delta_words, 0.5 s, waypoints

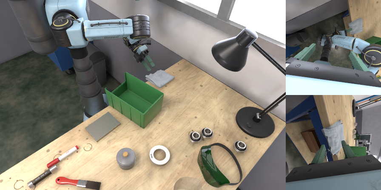R 44 777 890, 57 48 -66, 33 -88 -36, 52. L -35 406 1015, 0 100 0, 15 0 -99, 110. Camera 804, 0 76 66, 100 0 0

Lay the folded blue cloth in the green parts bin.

R right 24 down 19 near 31 tipnear 9 tipright 8 open 17 L right 0
